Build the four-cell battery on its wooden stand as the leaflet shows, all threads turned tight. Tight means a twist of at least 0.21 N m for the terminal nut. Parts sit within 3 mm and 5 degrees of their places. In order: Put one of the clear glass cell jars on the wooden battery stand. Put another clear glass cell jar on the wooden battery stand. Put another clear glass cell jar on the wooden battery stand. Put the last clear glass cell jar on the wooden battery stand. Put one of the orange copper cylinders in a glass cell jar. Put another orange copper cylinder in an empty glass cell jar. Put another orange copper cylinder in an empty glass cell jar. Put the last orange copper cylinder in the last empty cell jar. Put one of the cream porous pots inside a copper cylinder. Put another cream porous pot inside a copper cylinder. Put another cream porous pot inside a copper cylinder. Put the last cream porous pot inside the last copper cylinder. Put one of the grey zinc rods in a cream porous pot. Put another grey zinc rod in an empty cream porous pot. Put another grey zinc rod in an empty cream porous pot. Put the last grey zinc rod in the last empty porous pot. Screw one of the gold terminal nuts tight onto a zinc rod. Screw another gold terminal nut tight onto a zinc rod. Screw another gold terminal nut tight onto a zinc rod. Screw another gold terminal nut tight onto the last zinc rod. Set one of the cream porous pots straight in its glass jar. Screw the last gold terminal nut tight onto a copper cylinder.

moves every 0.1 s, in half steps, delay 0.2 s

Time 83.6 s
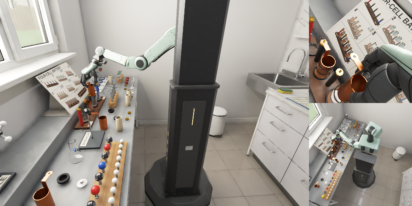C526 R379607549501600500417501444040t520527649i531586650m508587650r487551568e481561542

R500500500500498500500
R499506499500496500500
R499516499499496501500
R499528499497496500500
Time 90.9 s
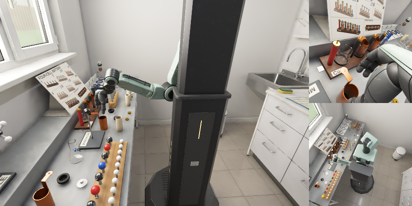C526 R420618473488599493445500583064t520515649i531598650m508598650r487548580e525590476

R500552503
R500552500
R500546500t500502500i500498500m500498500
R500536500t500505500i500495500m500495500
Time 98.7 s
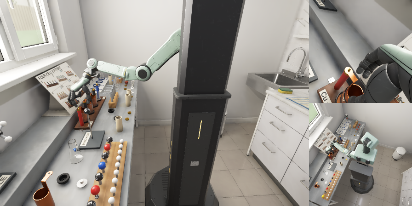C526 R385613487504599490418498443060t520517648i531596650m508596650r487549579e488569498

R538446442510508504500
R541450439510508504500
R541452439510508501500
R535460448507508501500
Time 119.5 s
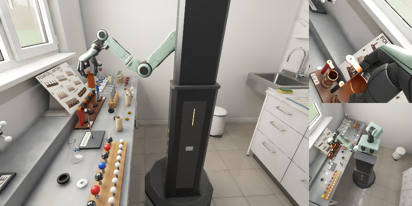C526 R394576519500600500416500446041t520525648i531584650m508585649r487551568e486569530

B527500501
B521500501
B514500500
B508500500
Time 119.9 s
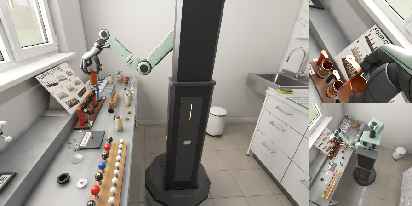C526 R393576531500600500416500446041t520525649i531584650m508585649r487552567e485569542

hold
hold
hold
hold
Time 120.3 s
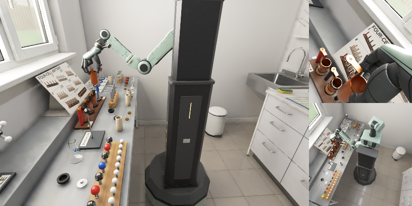C526 R393576532500600500416500446041t520525649i531584650m508585649r487552567e485569544

hold
R497502511
R493506524500502500500
R483514545500506500500
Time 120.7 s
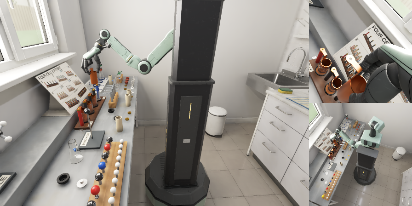C526 R393576533500600501416500446041t520525649i531584650m508585649r487552567e485569544

R476522566500508500500
R471528585500508500500
R467532595500508500500
R464534597499508501500
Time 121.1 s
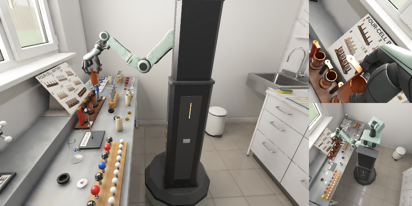C526 R388581547500600500413501451041t520525649i531584650m508585649r487552567e484567550

R466536596500510503500
R470548589501510501500
R473562578501508501500
R480570557501506501500
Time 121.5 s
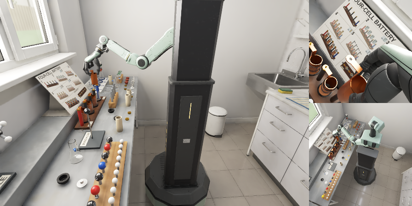C526 R380590568501600500410500457041t520525649i531584650m508585649r487552567e482562559

R487570535501504501500
R493554518
R497532511
R499512504
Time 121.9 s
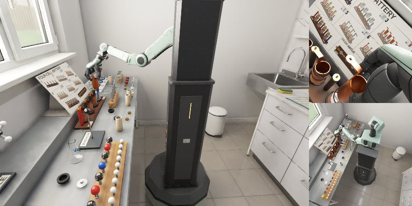C526 R377605577501600499409501459041t520525649i531584650m508585649r487552567e481560563

hold
hold
hold
hold
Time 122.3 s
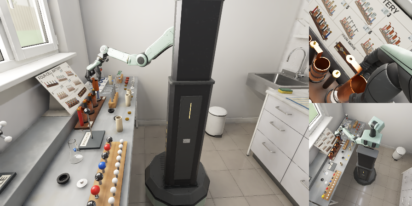C526 R377607578500600500409500459041t520525649i531584650m508585649r487552567e482560563

R499506499
R496514496499498499500
R496526496
R497536500500498500500
R500548500
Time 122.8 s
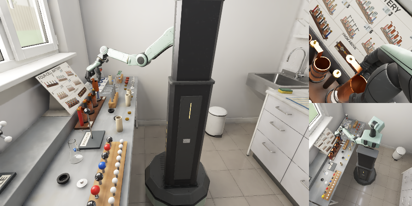C526 R376609577501600499409501459041t520525649i531584650m508585649r487552567e481559563

R500554500t501523495m500490497
R501552499
R500542500
R500530500
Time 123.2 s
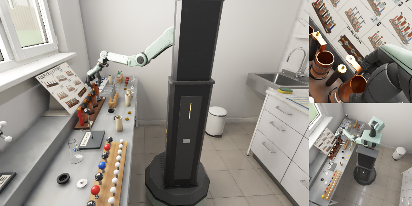C526 R376621577501600499409501458041t520525649i531584650m508585649r487552567e480559563

R501522501
R503518500
R501514499
R500506500
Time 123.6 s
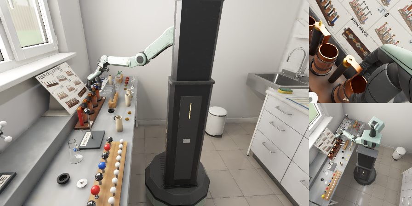C526 R376628577501600500409501458041t519525649i531584650m508585649r487552567e480558564

R500500500
hold
hold
hold
hold
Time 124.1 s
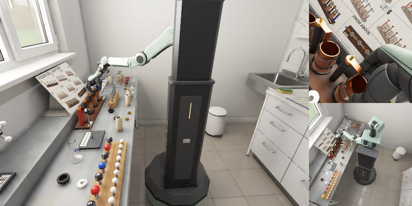C526 R376629577501600500409500458041t519524649i531584650m508585649r487552567e480558564

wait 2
R501502499t501512498i499494499m500495499
Rt500499500i500499500m500499500
R501502499499502499500i500501500m500501500
hold
R501502501501500499500t500501500i500501500m500502500
Rt500499500i500501500
R500502500t500496500i500506500m500506501r500500501
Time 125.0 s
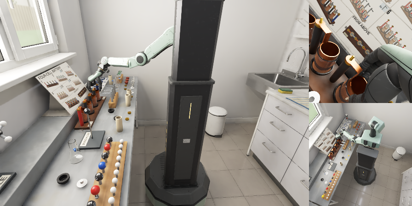C526 R376629577501600499409501459044t519522649i531585650m508586649r487552567e480558564

Rt500495500i500508500m500508501r500498506
Rt500497500i500506500r500496508
Rt500501500i500502500m500502500r500497508
R500492500m500499500r500499506
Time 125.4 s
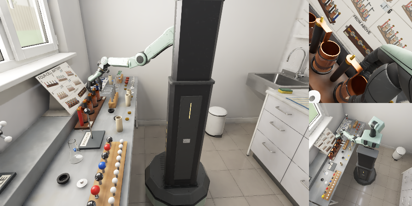C526 R376630577501600500409501459055t519518649i531592650m508593650r487550571e480558564

R503482500r500501504
R508464500500502500500
R513446501r500500501
R523436503500502500500t500499500i500501500m500501500r500500501
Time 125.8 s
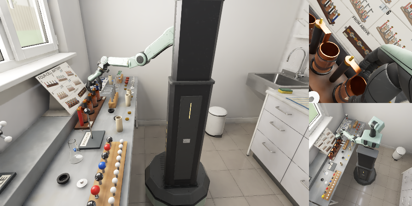C526 R376627577501600500409501459054t519520649i531593650m508593650r487548579e481560563

R538436504500502500500
R557448509500504500500
R574470512500506500500
R588492514499506499500
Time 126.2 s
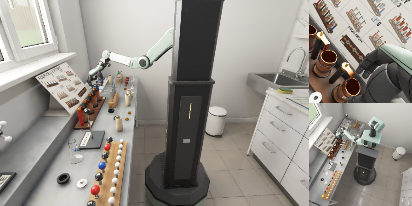C526 R383613578500600500408500461056t519519649i531594650m508594650r487549580e489568562

R596502514499506499500
R599506514500506497500
R599508514500508497500
R600510516499508499500
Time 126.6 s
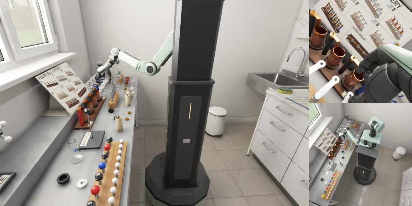C526 R402611581499600500406500465056t519519649i531594650m508594650r487549580e505580559

R600512516499506499500
R599516514500506497500
R596522514500508497500
R589526513499506499500
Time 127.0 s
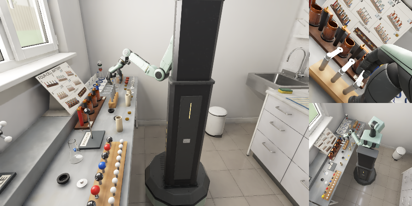C526 R424613584499600500404499471056t519519649i531594650m508594650r487549580e522588555

R576528512500506500500
R558526510
R537520506500502497500
R517510503
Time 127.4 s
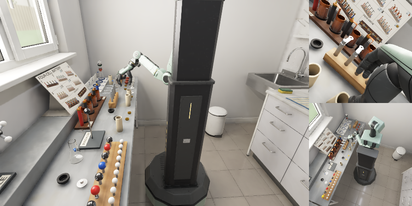C526 R442618587499600500403499476056t519519649i531594650m508594650r487549580e535593549

R507504501
hold
hold
R500500500
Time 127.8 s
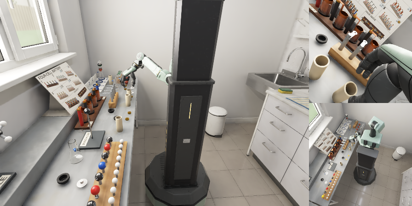C526 R446620587500600500403500476056t519519649i531594650m508594650r487549580e537593548

R500506500
R500514500
R499524499
R499536499
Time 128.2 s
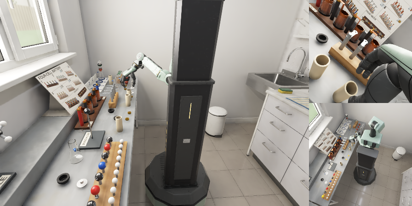C526 R446622587500600500403500476056t519519649i531594650m508594650r487549580e537593548

R501540499t500503500i500496500m500497500
R501532499t500505500i500494500m500495500
R501520499t500505500i500494500m500495500
R500508500t500504500i500494500m500495500
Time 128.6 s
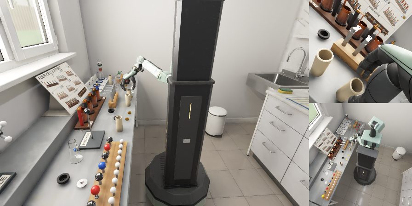C526 R446629587500600500403500476050t519521649i531590650m508591650r487549580e539594547

R500502500t500504500i500494500m500495500
Rt500504500i500494500m500495500
Rt500504500i500494500m500495500
Rt500504500i500494500m500495500
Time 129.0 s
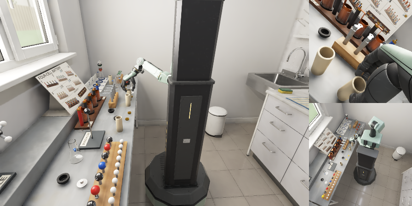C526 R446631587500600500403500476038t520526649i531583650m508584650r487549580e539594546

Rt499500500i500498500m500495500
Rt500507499i499496499m500498499r500500499
Rt501515497i499493498m500495498r500500496
Rt502523494i498490497m500492496
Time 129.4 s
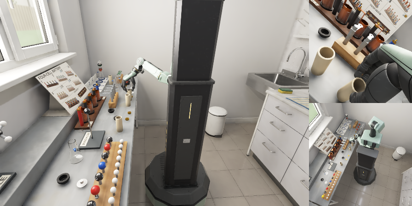C526 R446630587500600500403500476034t519527649i531579650m508581650r487549579e539594546

Rr500500496
Rt502522495i498488497m499489497r500500497
Rt502521495m499489497r500500497
R499498501r500501497
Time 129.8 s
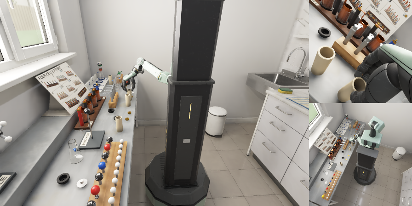C526 R446631587500600500403500476031t519530648i531579650m508581650r487549574e539594546

hold
R500498500r500501497
hold
Rr500501497
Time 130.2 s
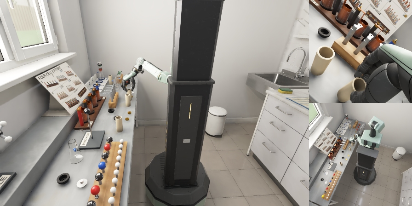C526 R446630587500600500403500476031t519529649i531579650m508581650r487550571e539594546

R500498500
R497490497
R493478496
R486462489
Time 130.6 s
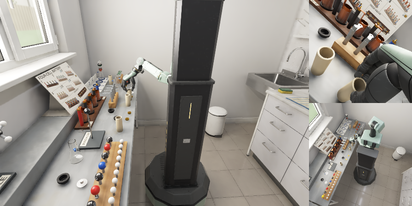C526 R446630587500600500403500476031t519529649i531579650m508581650r487551568e539594547

R479446479
R468434465
R455428455
R448428448
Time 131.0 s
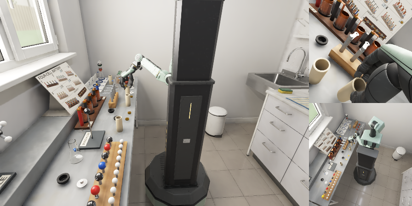C526 R441618582500600500403500476031t519529649i531579650m508581650r487551568e535593548

R448428448
R449428449
R449428449
R448432445
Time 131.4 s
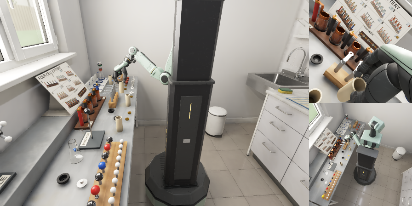C526 R430603571500600501403500476031t519529649i531579650m508581650r487551568e523590550

R444440440
R437462436
R431484431
R431496428
